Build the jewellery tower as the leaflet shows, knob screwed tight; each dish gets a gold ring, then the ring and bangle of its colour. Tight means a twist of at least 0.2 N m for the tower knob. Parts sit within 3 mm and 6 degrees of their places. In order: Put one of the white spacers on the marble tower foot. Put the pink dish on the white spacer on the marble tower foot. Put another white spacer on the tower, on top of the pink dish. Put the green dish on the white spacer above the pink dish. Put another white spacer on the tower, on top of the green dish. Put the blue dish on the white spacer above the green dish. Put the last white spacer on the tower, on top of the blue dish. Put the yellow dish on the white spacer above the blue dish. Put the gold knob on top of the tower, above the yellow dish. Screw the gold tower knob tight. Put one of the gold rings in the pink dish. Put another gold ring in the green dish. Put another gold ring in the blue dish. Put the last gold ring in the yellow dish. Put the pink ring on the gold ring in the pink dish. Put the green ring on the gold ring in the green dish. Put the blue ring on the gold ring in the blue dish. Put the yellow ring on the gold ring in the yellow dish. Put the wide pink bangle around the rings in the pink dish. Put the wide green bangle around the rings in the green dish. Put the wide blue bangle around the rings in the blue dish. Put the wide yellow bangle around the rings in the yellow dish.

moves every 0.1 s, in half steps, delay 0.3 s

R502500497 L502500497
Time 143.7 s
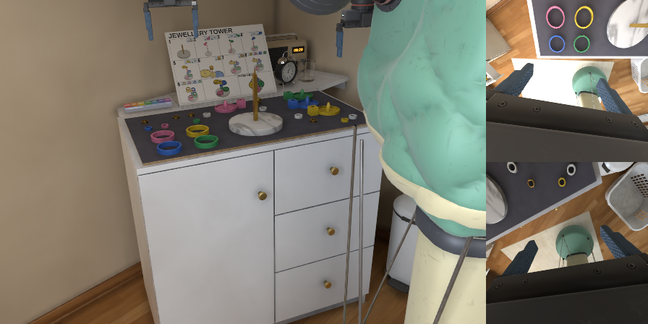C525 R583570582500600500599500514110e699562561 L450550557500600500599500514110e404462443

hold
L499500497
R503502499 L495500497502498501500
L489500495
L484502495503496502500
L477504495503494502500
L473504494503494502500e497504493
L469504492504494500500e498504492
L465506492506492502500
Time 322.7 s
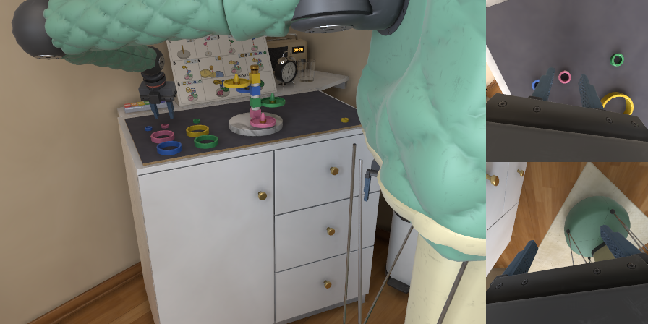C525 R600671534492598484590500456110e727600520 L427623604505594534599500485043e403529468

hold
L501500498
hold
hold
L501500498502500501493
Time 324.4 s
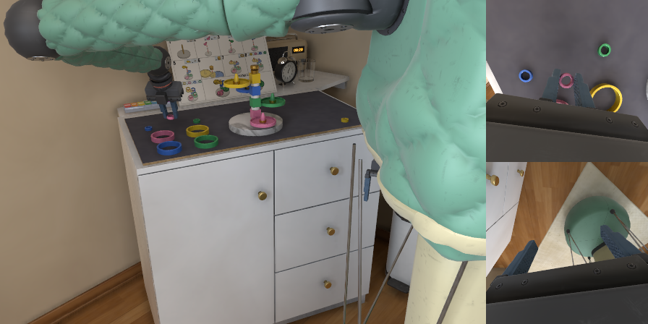C525 R600671534492598484590500456110e727600520 L436619598505593537599500485025e402529463

L616476449503488499500
L620478451500486500500
L619480456500484500500
L619484467498478499500e516514560
L619492482496474500500e525520587
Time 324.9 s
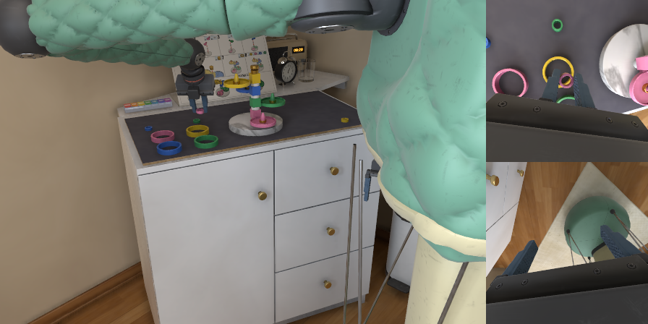C525 R600671534492598484590500456110e727600520 L463611584503591542600500493025e400526456

L618500502493466500500e538532615
L621506516491462499500e552540634
L606510523489464498500e556538627
L586514522491470499500e554528609
L557514515496480500500
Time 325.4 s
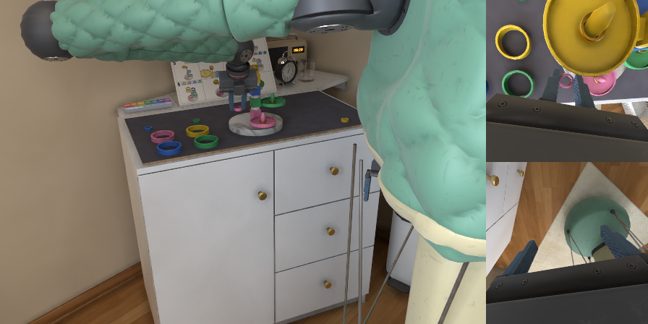C525 R600671534492598484590500456110e727600520 L496608580492592538598500520025e407533479

L532510509498490499500
L513506501
hold
hold
hold
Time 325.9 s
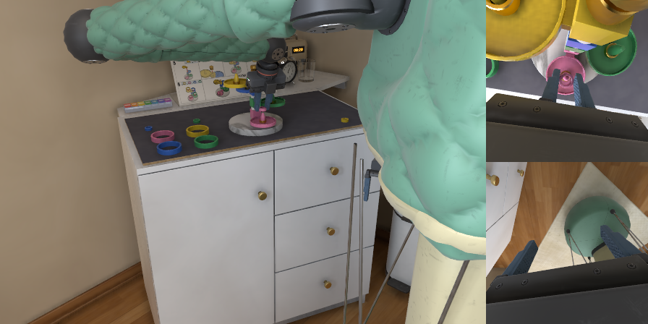C525 R600671534492598484590500456110e727600520 L509611584488594532593500536025e415538494

hold
L503508499
L501516498500498500500
L501526498
L501530498
L503528499
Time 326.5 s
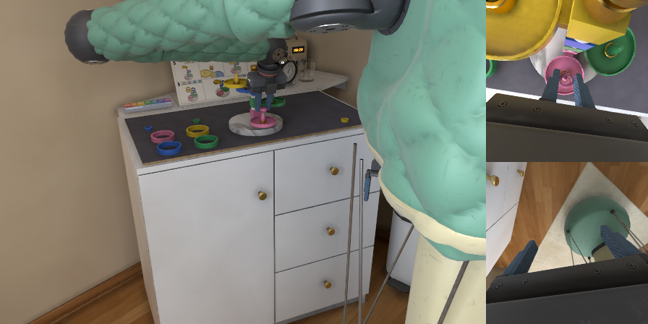C525 R600671534492598484590500456110e727600520 L510612584488594532594500535025e416538495

L503520499500500500511
hold
L501504498
hold
hold
